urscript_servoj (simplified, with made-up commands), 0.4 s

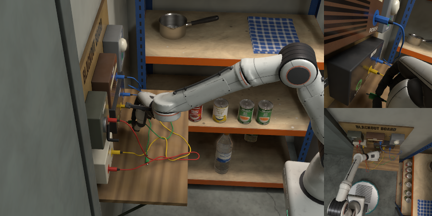R joints 2 26 99 -77 50 118, 751 -156 72, 39 -5 -92, 15 -98 12, 0, tips 24 51 155, 26 79 157, 9 64 89, -15 61 80, -31 59 72. Torso joints 481. Base. Camera 492 1005 1160, 10 -75 -65, -99 -14 1
servoj([0.0304, 0.4546, 1.7263, -1.3505, 0.8781, 2.0512])
rq_move(255)
set_thumb([0.024, 0.051, 0.155])
set_index([0.026, 0.079, 0.157])
set_middle([0.009, 0.064, 0.089])
set_ring([-0.015, 0.061, 0.080])
set_little([-0.031, 0.059, 0.072])
set_torso([0.481])
set_base([0.000, 0.000, 0.0000])

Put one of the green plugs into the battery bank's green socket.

servoj([0.0183, 0.4914, 1.7377, -1.5103, 0.9170, 2.2719])
set_thumb([0.025, 0.057, 0.152])
set_index([0.027, 0.072, 0.154])
set_ring([-0.015, 0.061, 0.079])
set_little([-0.030, 0.059, 0.072])
